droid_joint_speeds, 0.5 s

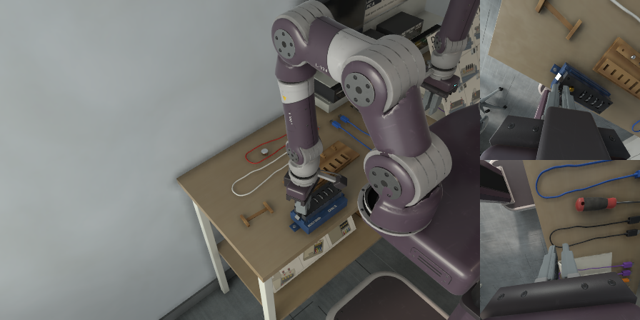R joints 28 20 49 107 1 5 60, 298 -317 124, -1 1 -100, 100 0 -1, 12. L joints 2 28 47 113 -1 -9 22, 294 195 89, 1 0 -100, 39 -92 1, 8. Torso joints 816. Base. Camera -156 618 940, 60 -34 -73, -59 -80 -11

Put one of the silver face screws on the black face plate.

[0.00, 0.00, 0.00, 0.00, 0.00, 0.00, 0.00, 0.87, 0.00, 0.02, 0.01, -0.01, 0.00, -0.01, 0.00, 0.93, 0.000, 0.000, 0.000, 0.000]
